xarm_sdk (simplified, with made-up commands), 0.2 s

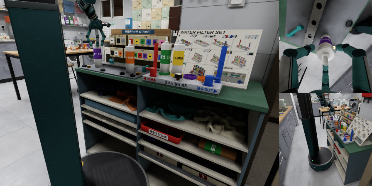R 130 522 928, 0 0 -100, -89 -45 0, 67, tips 0 -42 152, 36 21 153, -36 21 153. Base. Camera -57 -603 983, 39 85 -35, 91 -41 2
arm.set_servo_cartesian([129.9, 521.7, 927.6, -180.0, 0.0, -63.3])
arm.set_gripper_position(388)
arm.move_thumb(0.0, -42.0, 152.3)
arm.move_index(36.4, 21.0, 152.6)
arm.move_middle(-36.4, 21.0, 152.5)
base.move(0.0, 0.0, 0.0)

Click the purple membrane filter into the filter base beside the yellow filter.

arm.set_servo_cartesian([129.9, 521.9, 922.4, -179.9, 0.2, -63.3])
arm.set_gripper_position(338)
arm.move_thumb(0.0, -37.0, 152.3)
arm.move_index(32.4, 18.0, 152.6)
arm.move_middle(-32.4, 18.0, 152.5)
base.move(0.1, 0.0, 0.0)
